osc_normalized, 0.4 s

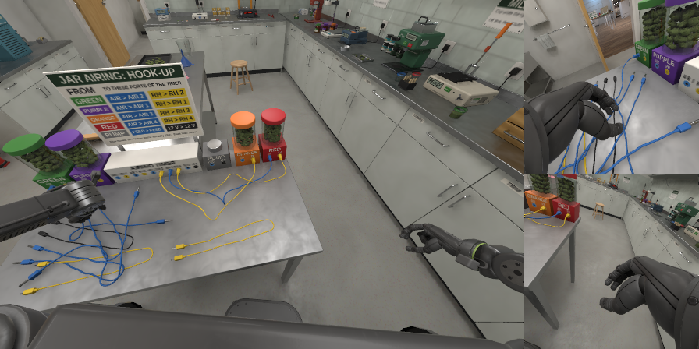R 330 -405 139, 4 38 -92, 100 -9 0, 21, tips 12 22 104, 20 56 105, 5 56 105, -8 34 55, -18 33 50. L 380 578 127, 36 11 -92, 29 -96 0, 21, tips 12 -23 104, 20 -56 105, 6 -57 105, -8 -34 56, -18 -33 50. Base. Head 4 50. Camera 129 0 652, 64 5 -77, 7 -100 0

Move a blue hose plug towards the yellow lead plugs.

[0.000, 0.000, 0.000, 0.000, 0.000, 0.000, 0.48, 0.000, 0.000, 0.000, 0.000, 0.000, 0.000, 0.000, 0.000, 0.000, 0.000, 0.000, 0.000, 0.000, 0.000, 0.000, 0.000, 0.003, -0.001, 0.000, 0.000, 0.000, 0.47, 0.000, 0.000, 0.000, 0.000, 0.000, 0.000, 0.000, 0.000, 0.000, 0.000, 0.000, 0.000, 0.000, 0.000, 0.000, 0.020, -0.201, 0.000, 0.000, 0.000]
